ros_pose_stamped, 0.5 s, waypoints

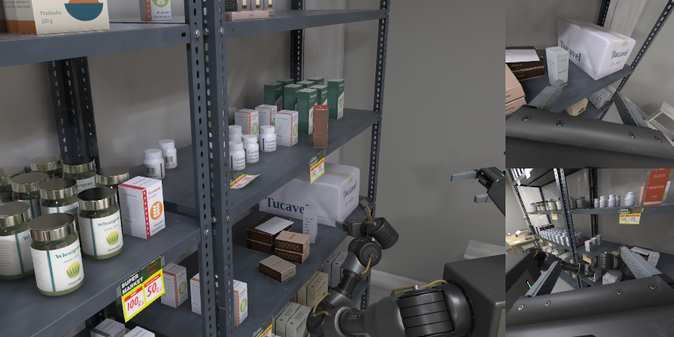R 371 -53 327, 8 99 -7, 98 -7 16, 110. L 655 153 119, 97 0 -26, -1 -100 0, 95. Camera -750 855 838, 92 -23 -32, -25 -97 -1
right_pose: {position: {x: 0.3712, y: -0.0530, z: 0.3266}, orientation: {x: -0.497, y: -0.537, z: -0.536, w: 0.421}}
right_gripper: {position: 0.1100}
left_pose: {position: {x: 0.6549, y: 0.1533, z: 0.1191}, orientation: {x: -0.793, y: 0.003, z: -0.609, w: 0.000}}
left_gripper: {position: 0.0949}

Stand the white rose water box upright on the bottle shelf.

right_pose: {position: {x: 0.3714, y: -0.0530, z: 0.3262}, orientation: {x: -0.496, y: -0.537, z: -0.536, w: 0.421}}
left_pose: {position: {x: 0.7204, y: 0.1709, z: 0.1455}, orientation: {x: -0.763, y: -0.128, z: -0.621, w: 0.127}}
left_gripper: {position: 0.0885}
